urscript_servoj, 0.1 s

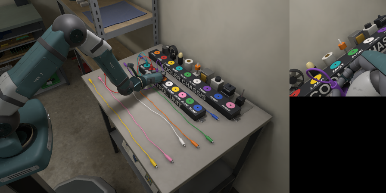R joints -18 54 107 -55 80, 692 241 899, 52 79 -32, 83 -56 -2, 0, tips 19 37 105, 18 57 109, 7 46 62. Torso joints 624. Base. Camera 349 -540 1537, 23 69 -69, 92 -38 -8
servoj([-0.3113, 0.9451, 1.8596, -0.9625, 1.3877])
rq_move(255)
set_thumb([0.019, 0.037, 0.105])
set_index([0.018, 0.057, 0.109])
set_middle([0.007, 0.046, 0.062])
set_torso([0.624])
set_base([0.000, 0.000, 0.0000])

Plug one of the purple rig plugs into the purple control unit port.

servoj([-0.3102, 0.9381, 1.8647, -0.9487, 1.3906])
rq_move(253)
set_thumb([0.019, 0.035, 0.105])
set_index([0.018, 0.059, 0.109])
set_base([0.000, 0.000, 0.0003])
